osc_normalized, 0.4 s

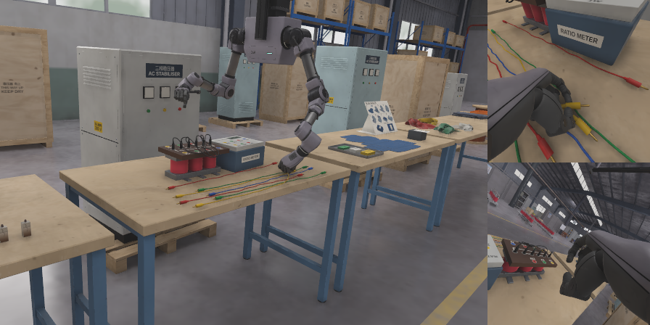R 512 -172 285, 43 43 -80, 61 51 60, 10, tips 16 29 109, 22 64 109, 5 44 74, -11 40 66, -27 37 59. L 292 394 11, -41 -30 -86, -82 54 20, 0, tips 14 -35 108, 22 -55 109, 5 -44 68, -11 -40 60, -27 -38 55. Base. Camera 1904 1472 552, -74 -63 -26, -66 75 7

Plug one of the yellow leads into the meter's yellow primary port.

[0.000, 0.000, 0.000, 0.000, 0.000, 0.000, 0.80, 0.000, 0.000, 0.000, 0.000, 0.000, 0.000, 0.000, 0.000, 0.000, 0.000, 0.000, 0.000, 0.000, 0.000, 0.000, 0.002, -0.005, 0.015, 0.000, 0.000, 0.000, 1.00, 0.000, 0.000, 0.000, 0.000, 0.006, -0.004, 0.000, 0.000, -0.018, -0.001, -0.008, -0.012, -0.001, -0.008, -0.018, 0.000, 0.000, 0.000]
